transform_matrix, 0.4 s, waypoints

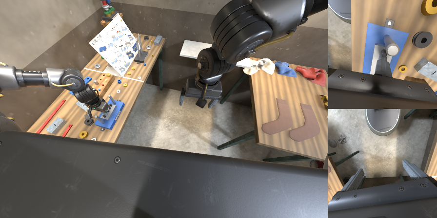R 375 -96 298, 0 0 -100, 0 100 0, 110. L 388 412 63, 0 0 -100, 16 99 0, 0. Base. Camera 115 8 700, 48 6 -88, 12 -99 0
right matrix: -1.000 0.001 -0.001 0.375 0.001 1.000 0.000 -0.096 0.001 0.000 -1.000 0.298; gripper: 0.110
left matrix: -0.987 0.160 0.000 0.388 0.160 0.987 -0.001 0.412 0.000 -0.001 -1.000 0.063; gripper: 0.000
base: 0.000 0.000 0.000

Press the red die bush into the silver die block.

right matrix: -1.000 0.001 0.000 0.375 0.001 1.000 0.000 -0.096 0.000 0.000 -1.000 0.298
left matrix: -0.987 0.159 0.001 0.388 0.159 0.987 0.000 0.411 -0.001 0.001 -1.000 0.052
